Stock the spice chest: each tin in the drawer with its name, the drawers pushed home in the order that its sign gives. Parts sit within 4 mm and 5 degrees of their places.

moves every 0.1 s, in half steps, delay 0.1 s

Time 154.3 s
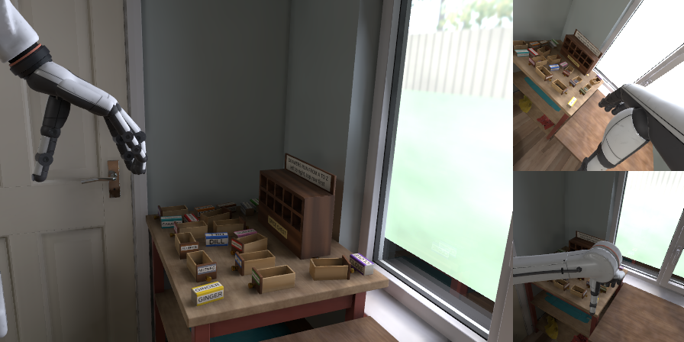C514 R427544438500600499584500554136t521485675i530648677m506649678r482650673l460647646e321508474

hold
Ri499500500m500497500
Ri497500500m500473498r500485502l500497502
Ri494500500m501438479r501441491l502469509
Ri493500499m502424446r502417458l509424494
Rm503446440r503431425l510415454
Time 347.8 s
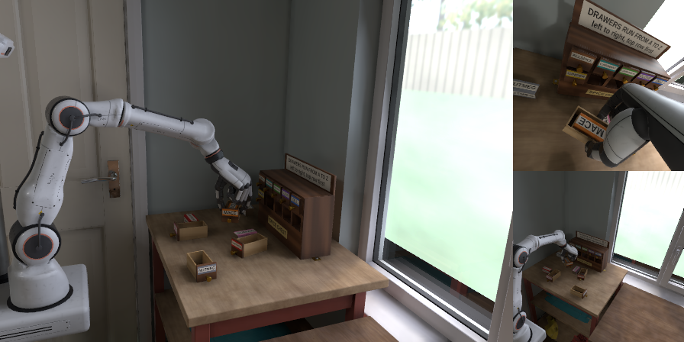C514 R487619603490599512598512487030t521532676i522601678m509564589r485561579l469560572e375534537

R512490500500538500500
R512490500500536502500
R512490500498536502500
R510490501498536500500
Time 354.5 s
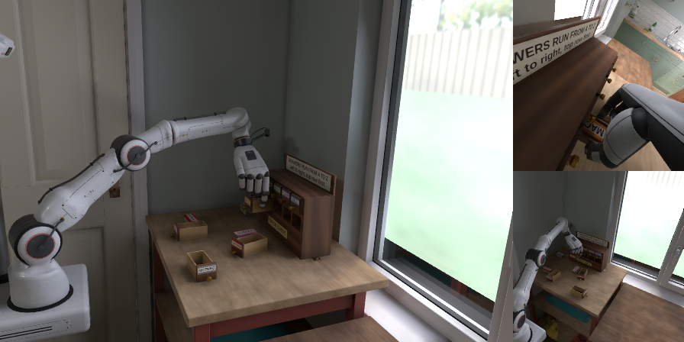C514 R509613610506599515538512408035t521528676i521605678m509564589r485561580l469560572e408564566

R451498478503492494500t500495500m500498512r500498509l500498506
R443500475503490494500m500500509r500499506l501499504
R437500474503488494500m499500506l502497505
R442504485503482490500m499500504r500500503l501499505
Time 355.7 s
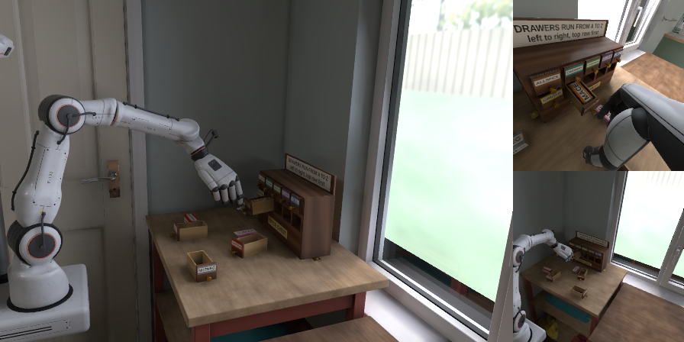C514 R484616610516593533574511433043t521522676i521611678m508562605r486557594l469555585e371533539

R529498508
R540496514
R552494518500498498500
R561496523i502504501
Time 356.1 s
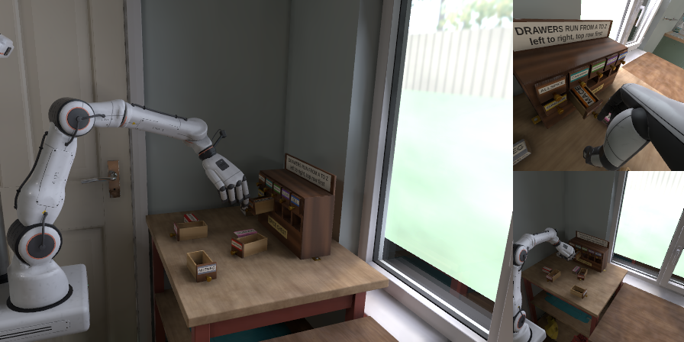C514 R489617611514594532572512432040t521522676i520606677m508561605r486557594l469555585e376535542

R570500529503494496500i503506501m500501501
R554504520i503507501
R540506516i503510502
R528506512i502510502
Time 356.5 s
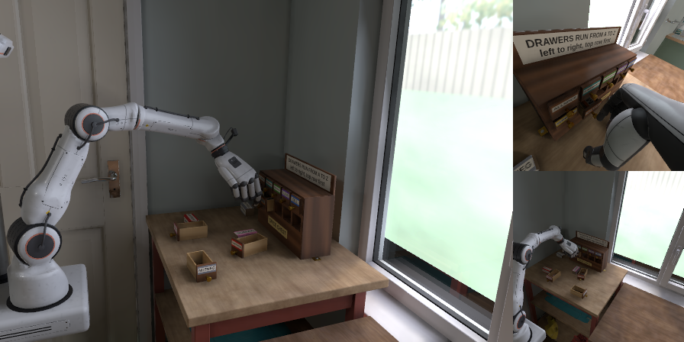C514 R500615616515593532573511432041t521522677i521606677m509562605r486557594l469555585e384539548

R523504508i502509501
R514500502i501505500
hold
hold
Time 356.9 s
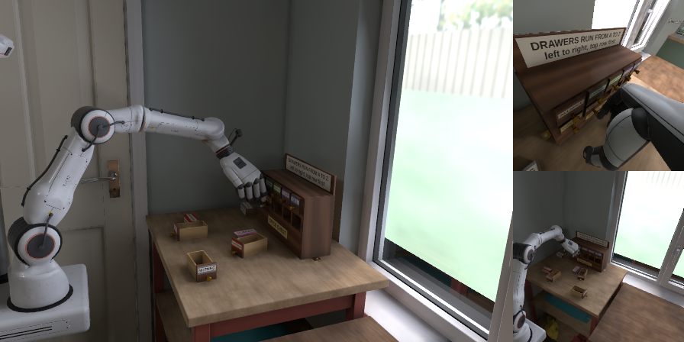C514 R504616618515593533573512433043t521522676i522611678m509562606r486557594l469555585e387541550

Rt501501500
Rt501499500i501507500
R488500496500492500500t500493500i501514500
R471500494498486502500t500491500i501518500
R466498497495478503500i501515499
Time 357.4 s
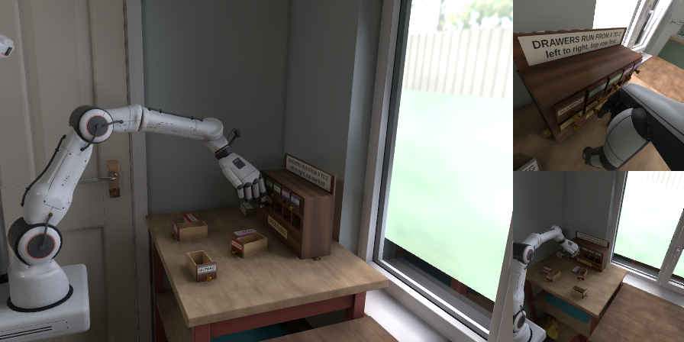C514 R502616618514593533575511435051t521518677i522620678m509562606r486557594l469555585e386541550

R471496504493470505500i499500500
R478496509489466506500i499493500
R482498511489464506500i499492500
R480498513489464504500
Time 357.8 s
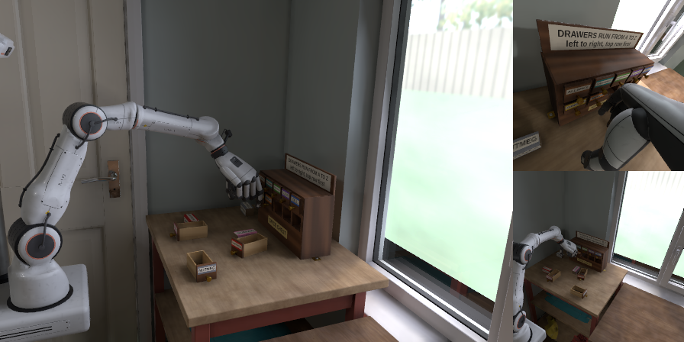C514 R496616619504596528588510453058t521513676i522622678m509562606r486557594l469555585e382538547

R480496513490466502500
R480496513491466503500
R480498513490466502500
R480498513490466500500
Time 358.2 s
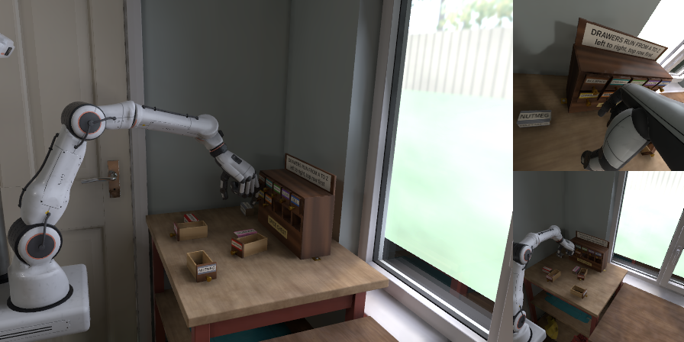C514 R490617622494598518598509480057t521513676i522620678m509562606r486557594l469555585e381538546

R480498515490466500500
R478500515490466500500
R478500515490466499500
R478498515490466499500
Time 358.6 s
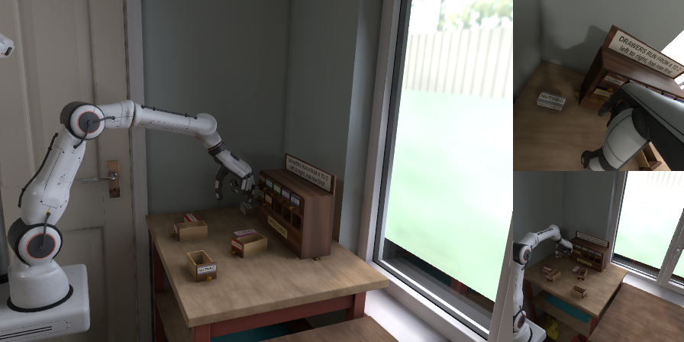C514 R486617625491599509600508503057t521513676i522620678m509562606r486557594l469555585e381538546

R478496513490466499500
R480498515490466497500
R481498515491464495500
R485498518491464495500
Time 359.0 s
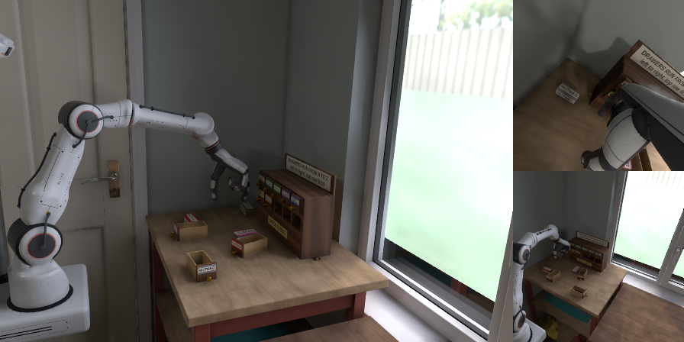C514 R482617628493600498596507528057t521513676i522620678m509562606r486557594l469555585e380537546

R487498518491466495500
R491500519493466495500
R495500519493466495500
R501498520493466493500
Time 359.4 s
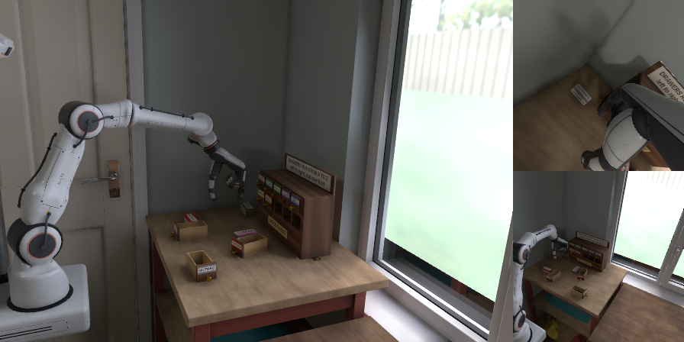C514 R480617633500599488583506555057t521513676i522620678m509562606r486557594l469555585e380538548

R503498523493466491500
R507500523495466491500
R510500526495466491500
R514500526495466491500
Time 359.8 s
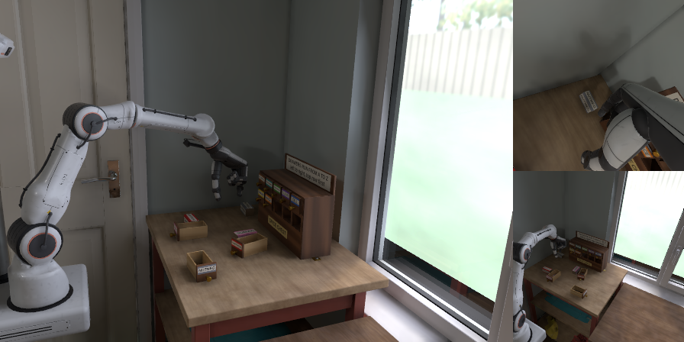C514 R482617638510598484568505573057t521513676i522620678m509562606r486557594l469555585e381539549

R514498526497466491500
R517498525498466490500
R518498525498466490500
R517500525498466490500
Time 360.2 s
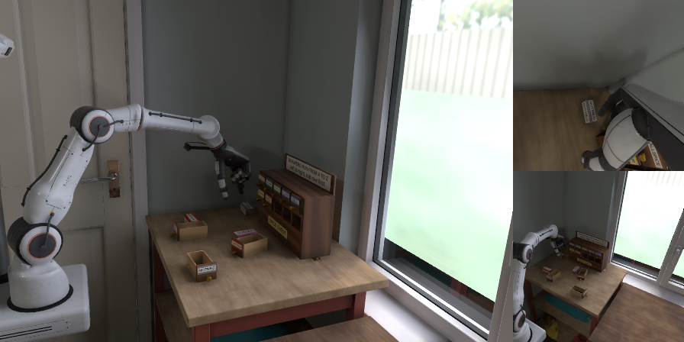C514 R486617644522596484547504588057t521513676i522620678m509562606r486557594l469555585e385542553

R517500525500466490500
R517500525502466488500
R519500523502464488500
R517500523501464490500
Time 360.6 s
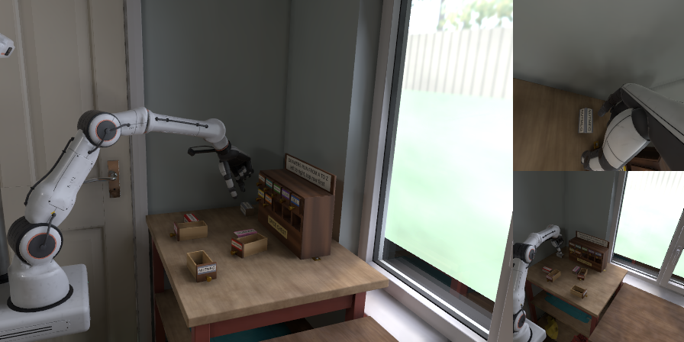C514 R491618651533594489523503597057t521513676i522620678m509562606r486557594l469555585e389545555

R517502523501466490500
R519504523502466488500
R519506521504466488500
R515512519503466490500
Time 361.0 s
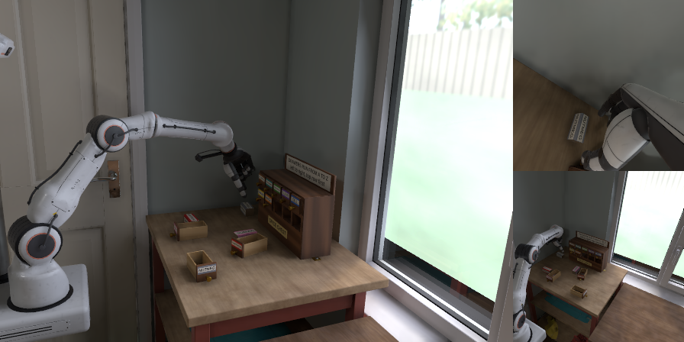C514 R496619658544590501493502600057t521513676i522620678m509562606r486557594l469555585e395550558

R515518519506466489500
R512528512505474493500
R508532503503482496500
R502522500502490498500
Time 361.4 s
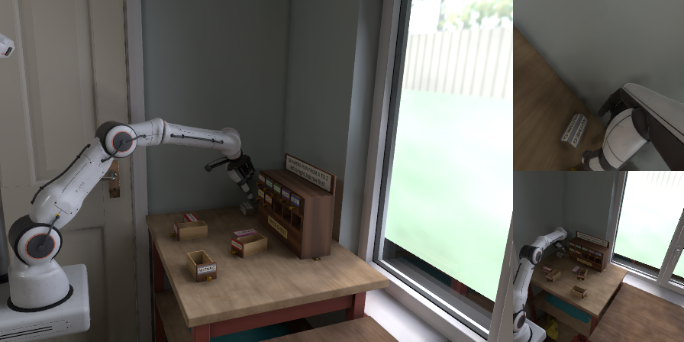C514 R499625662548587512473501596057t521513676i522620678m509562606r486557594l469555585e400554560

hold
R499498496
hold
hold
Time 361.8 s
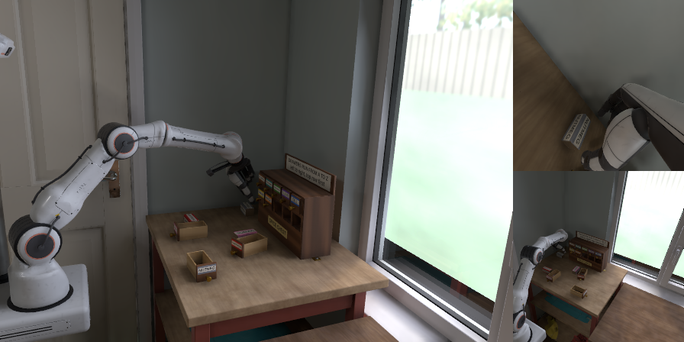C514 R499626662548587513472501596057t521513676i522620678m509562606r486557594l469555585e401554559

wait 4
R497514495500500498500
R495532493
R495538495502500498500
R498530498
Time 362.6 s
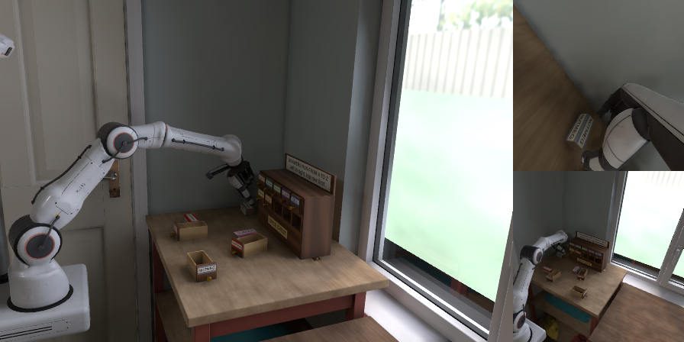C514 R499630661548587513472501596057t521513676i522620678m509562606r486557594l469555585e400554559

R499528496
R499524496
R498514498
hold
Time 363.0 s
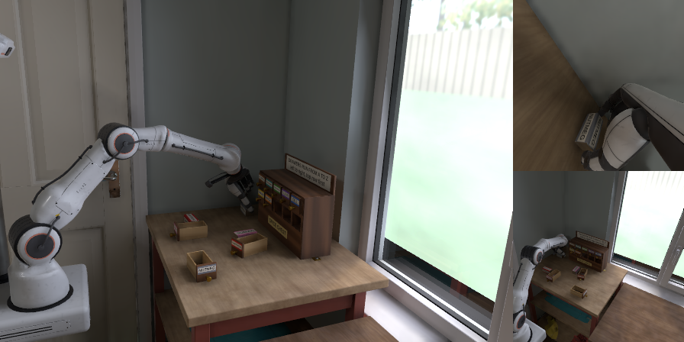C514 R498637661549586514472500596057t521513676i522620678m509562606r486557594l469555585e401554560

R498496498
hold
Rt500503500i500496500
Rt500505500i500494500
hold
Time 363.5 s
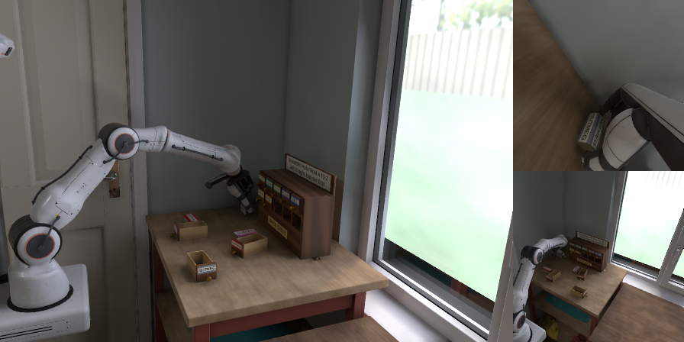C514 R498637661549586514472500596056t521513676i522619678m509562606r486557594l469555585e401554560

Rt500505500i500495500
Rt500504500i500495500
Rt500502500i500498500
Rt500507500i500493500m500500497r500500497l501501497
Rt501513499i501487499m500499495r500500496l501501496
R497494495t501515499i501485499r500500496
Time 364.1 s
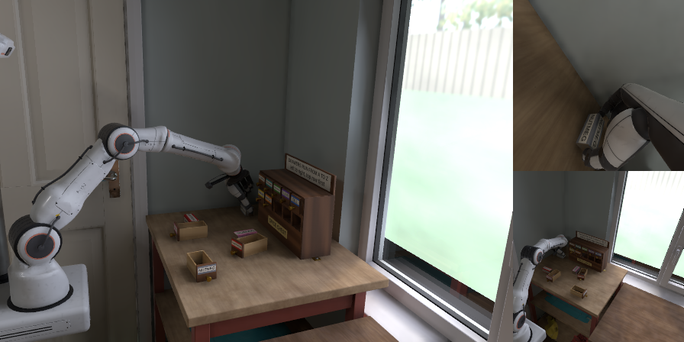C514 R498637661549586514472500596048t521518677i521613678m509562604r486557592l470556583e401554560

R489478482t501517498i501484498m500500495r500500496l501501496
R475462466500498500500m501500495r500500496
R456464441500496500500r500501496l501501497
R442476418500494500500m500500496r500501496l500501497
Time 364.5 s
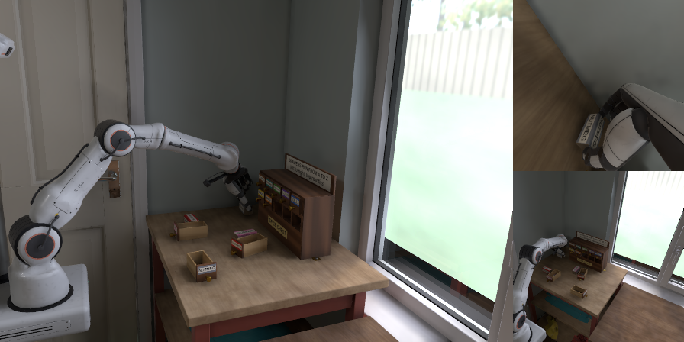C514 R495632656549586515471500596047t522519677i521613678m509561597r486557587l470557578e395547554

R435486409500494502500m500500496r500501496l500501497
R433494407498494502500
R434502411498494502500i502484498m500501496r500501496l500501497
R440506418497494504500
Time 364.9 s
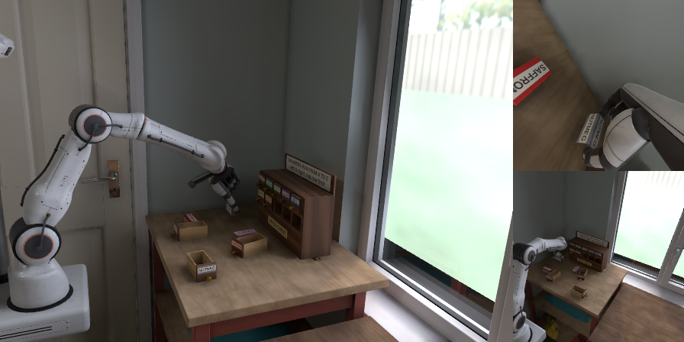C514 R483630639549585517467500594047t522519676i521613678m509561593r486558583l470558575e385539544

R453512438497494504500
R472518459t500516498m500502498r499502499l500501499
R485514481
R495506493
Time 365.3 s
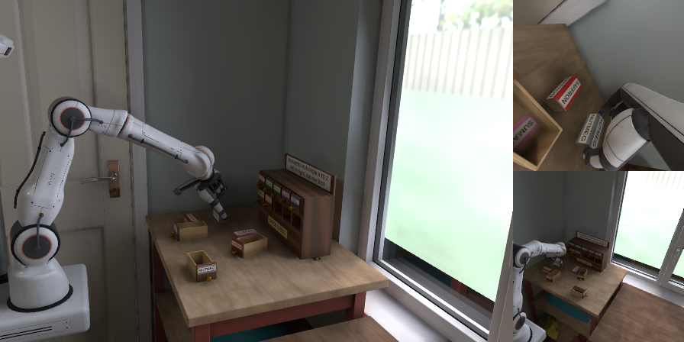C514 R473632626548586519464500593048t522519676i521612678m509563590r486559580l469559573e376534536

hold
hold
R498504498
R498512498502498502500
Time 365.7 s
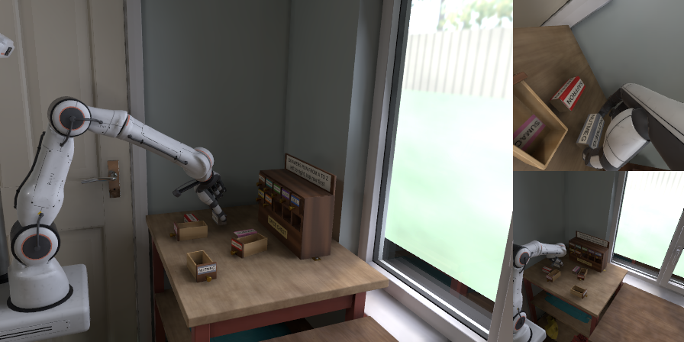C514 R472633625548586518464501593048t521519676i521612678m509564589r486560580l469560572e376534536

R498518498
R500516498502498500500
hold
R498500498
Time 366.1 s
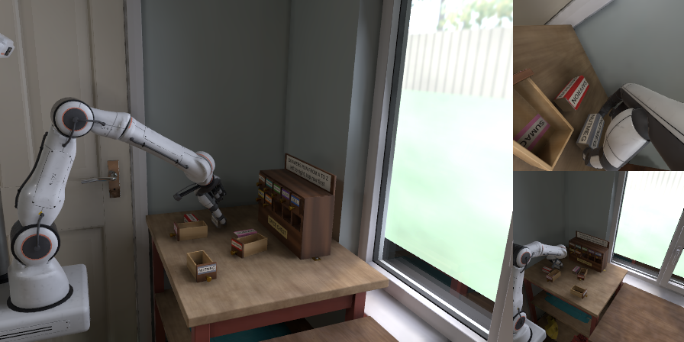C514 R472637625546586520462499593048t521519676i521612678m509564589r486560580l469560572e378535537

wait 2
Rt500512499i501488499r500501499
R498496498t500504500i500496500r500500499
Rt500499500i500501500r500499500
R498494498t500499500i500501500r500500501
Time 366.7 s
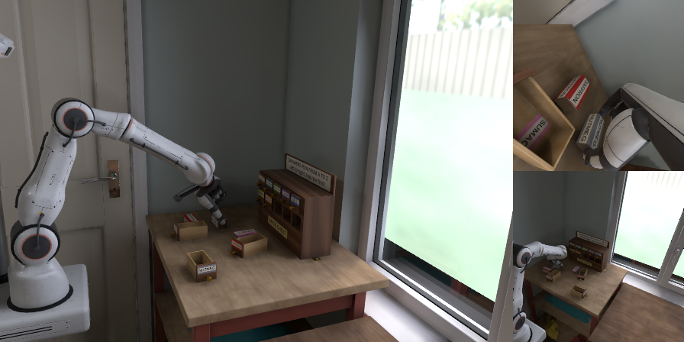C514 R472637625546586520462499593049t521518676i521613678m509564589r486560579l469560572e378535537

R498482498t500498500i500502500
R500466498t500498500i500502500
R500452498t500495500i500506500m500499503r500499502l500499502
R498450498t500496500i500505500m500499508l500500504
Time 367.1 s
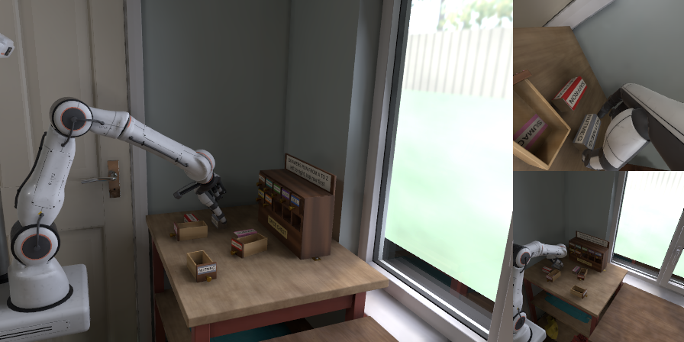C514 R472633625546586520462499593053t521516676i521615678m509564589r486560580l469560572e377534536

R498466498t500498500i500503500m500499508r500498509l500498505
R498486500m500500509r500498508l501497508
Rm500499508r500499505l502496505
Rm500499507r500500503l501499503
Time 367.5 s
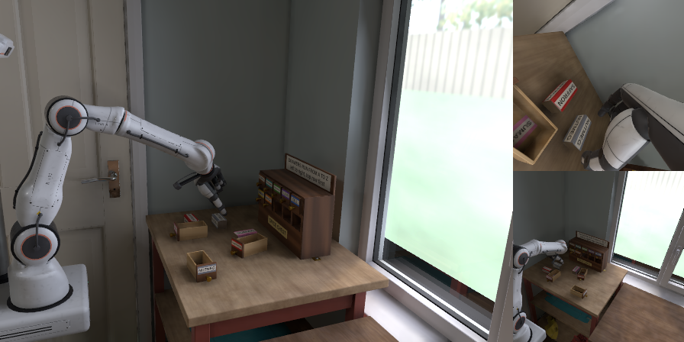C514 R472626625546586520462499593058t521512676i521620678m509563598r486558588l469557579e375533535

R501498496500502500500t500504500i500497500r500500504l501499504
R503490492499510506500t500509500i500492500
R506482487496520512500t500512500i500488500
R508478487496526516500t500511500i500488500
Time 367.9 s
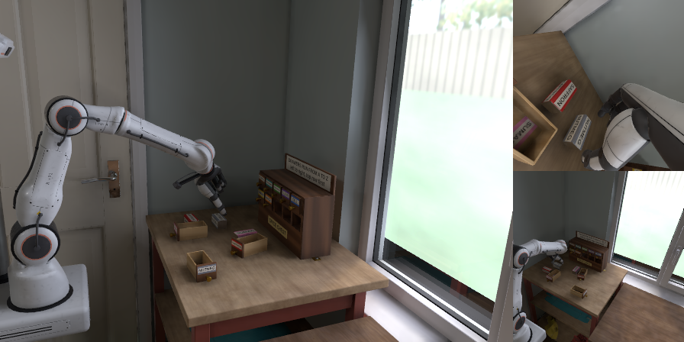C514 R472626625545587518465499594051t521516676i521616678m509562605r486557593l470555584e375533535

R508480489495530518500t500510500i500488500
R507486491495530519500t500509500i500495500
R507488493497530520500t500507500i500495500
R507490495499530518500t500503500i500496500
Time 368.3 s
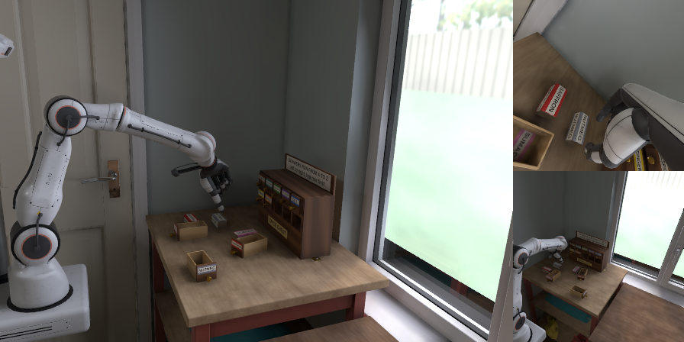C514 R474623622536593506486499599031t521530677i521602678m509562605r486557593l470555585e375533535

R507490495499532518500t500499500i500498500
R507492497501532518500t501505499i501493499m500500499r500500499l500501498
R505492497503530519500t500501500i500498500m500500501r500499500l500501500
R505494495503530519500t500506499i500493499m500500499r500500499l500500498
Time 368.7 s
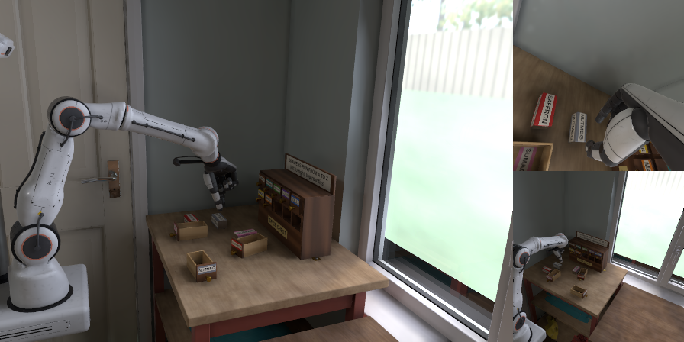C514 R475621621521598499511499599026t521533676i522599678m509562605r486557593l470555585e376534536

R505494495503530519500t499499500i499502500m500500501r500500501l500500501
R505494495506530517500
R505494493508530517500
R505494493508530517500
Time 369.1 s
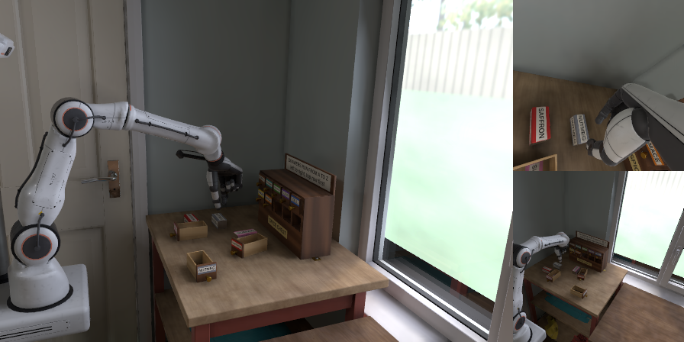C514 R475621620506600499533499594023t521535676i522597678m509562605r486557594l470556585e378535537

R505496493509530518500
R503496492510532516500
R503496490510530516500
R503494490512530514500
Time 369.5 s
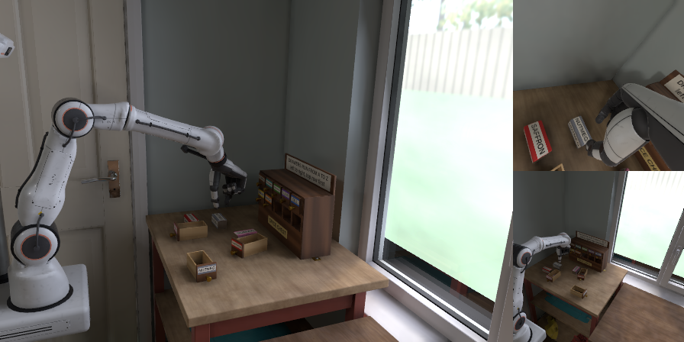C514 R476620619493600506555499583024t521535676i521598678m509562605r486557594l470556585e378534536

R503494490514530514500
R501496490514530514500
R501498490514530512500
R502500488514530512500
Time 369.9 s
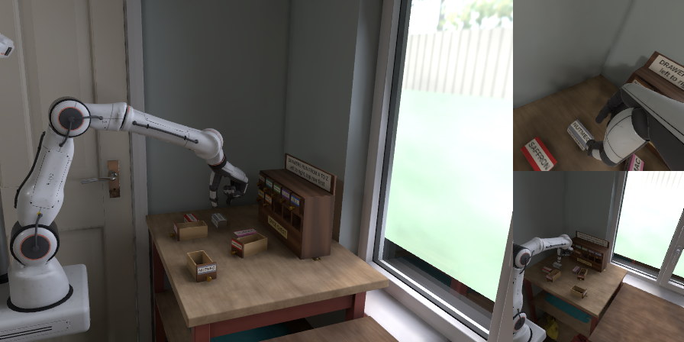C514 R477619618483596520575499566024t521535676i521598678m509562605r486557594l470556585e376533534

R502504488515530510500
R500512490517532511500
R497518491517528509500
R497526491513522506500
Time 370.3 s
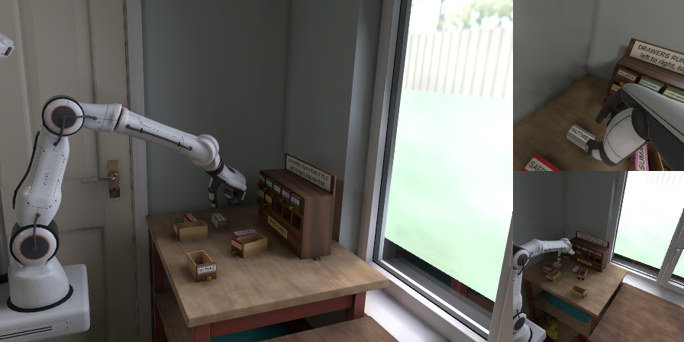C514 R477620617481592534587499549024t521535676i521598678m509562605r486557594l470556585e373533532

R499530494508516503500
R499520496
R498506498
hold
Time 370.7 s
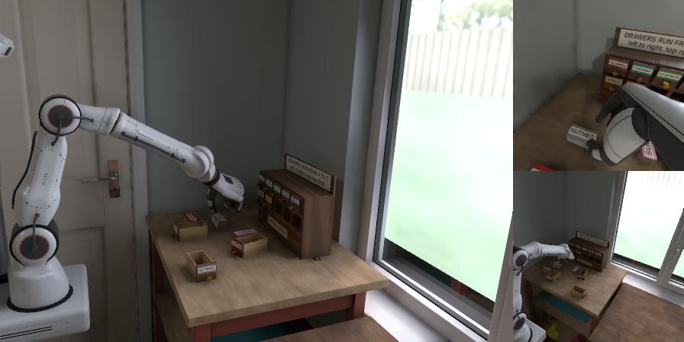C514 R477626617483589543592500538024t521535676i521598678m509562605r486557594l470556585e372532531

R498498498500500500500
R498500498
R498514500
R498528500502500500500
R498532500
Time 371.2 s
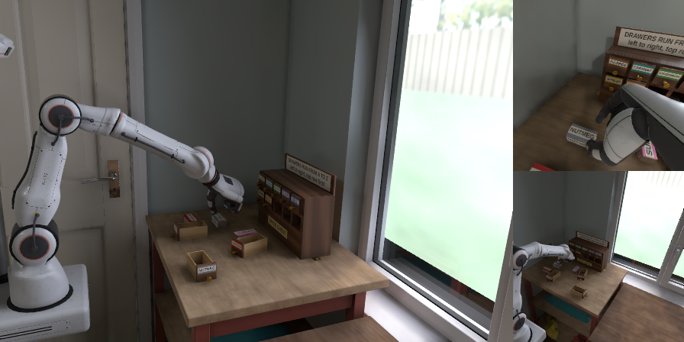C514 R477627617483589543592499538024t521535676i521598678m509562605r486557594l470556585e373532531

R498528498
R498524498
R498520498
R498512498
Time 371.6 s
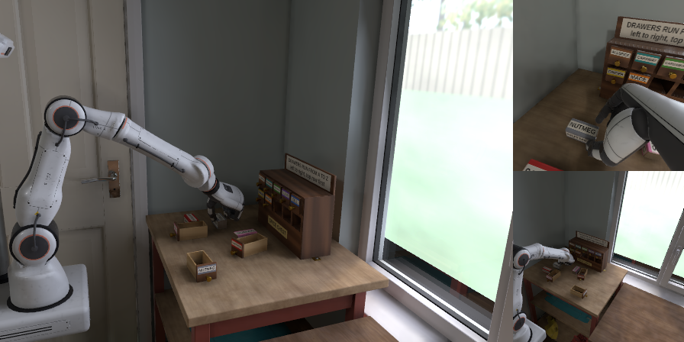C514 R477634617483588543592499538024t521535676i521598678m509562605r486557594l470556585e375533533

hold
hold
hold
Rt500504500i500496500
hold
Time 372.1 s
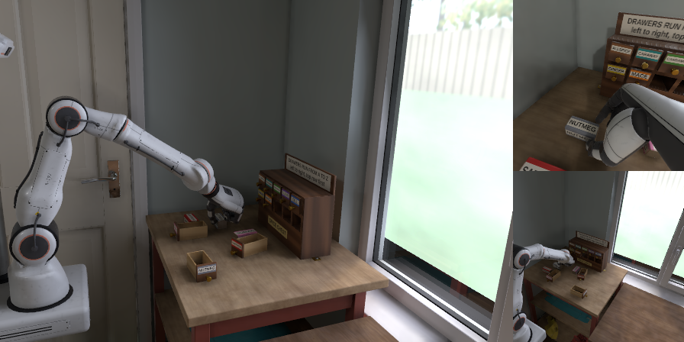C514 R477636617483588543592500538024t521535676i521598678m509562605r486557594l470556585e376533533

Ri500496500
Rt500503500i500496500
Ri500496500
Rt500498501i500499500
Rt501504499i501495498m500500499r500500499l501500499
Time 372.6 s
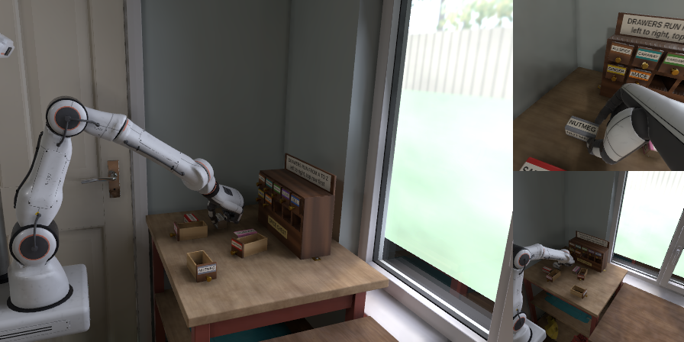C514 R477636617483588543592499538018t521539676i522594678m509562605r486557594l470556585e376533533

Rt501510497i501490497m500499495r500500496l501500496
Rt501514496i501487496
Rt501513497m500500495r500500496l501501496
R498484498i502487497m500500495r500500496l501501496
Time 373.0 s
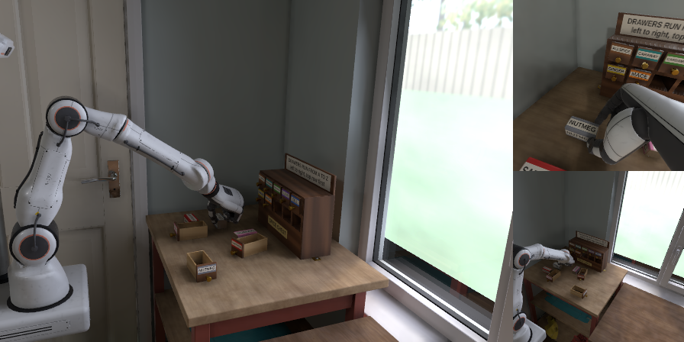C514 R477636617483588543592499538015t521540676i522592677m509561601r486557590l470556581e376533533

R499458494r500500496
R498434475498500500500m500500496r500501496l500501497
R494426448496498499500m500500496r499501496l500501497
R493432426494498497500
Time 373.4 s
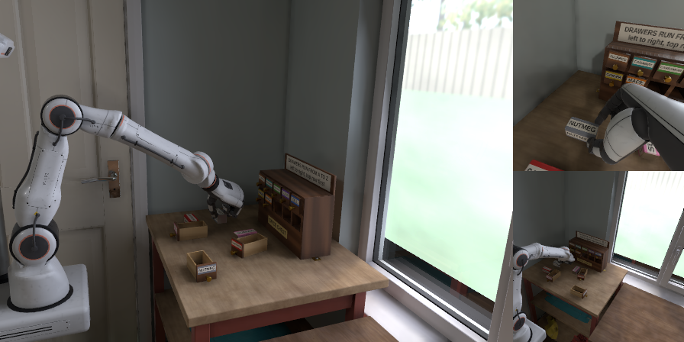C514 R477628615483589543593499538016t521539676i522591677m510561596r486557586l470557577e372532531

R491446410492498497500m500500496r499501496l500501497
R489462399490498499500
R489474397490496499500m500501497l500501498
R489480397490496499500m500502498r500502498
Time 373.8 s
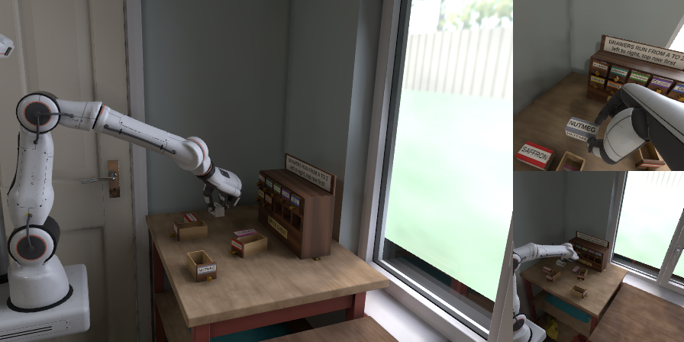C514 R475616593485591538592499539016t521539676i522591677m510562591r486558581l469559574e359530524

R490482393488496498500
R489486395488498498500
R490486393490498497500
R490486393490496497500
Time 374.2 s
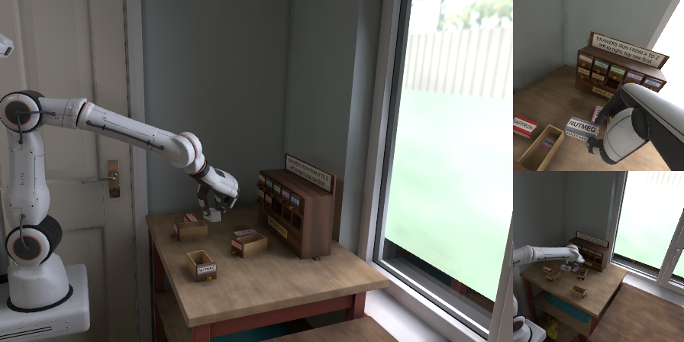C514 R473612570488594531592499540017t521539676i522591677m510563589r486560580l469559573e352529522

R490488393488496498500
R490490393488498498500
R490492393488498498500
R489498397490496499500
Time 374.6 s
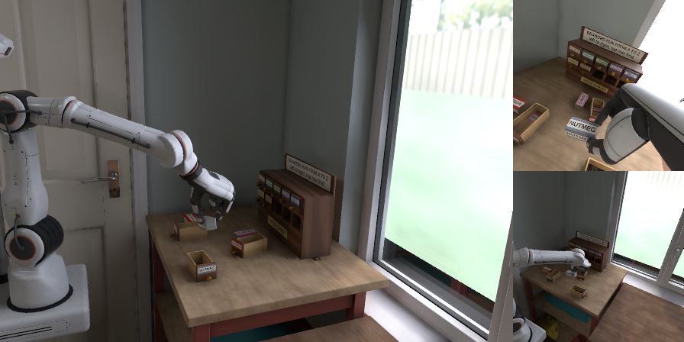C514 R472610549490596525591498541017t521539676i522591677m510563589r486560580l469559573e349529522

R491504401490496499500
R492516422492498499500
R495526451494498499500
R497526477
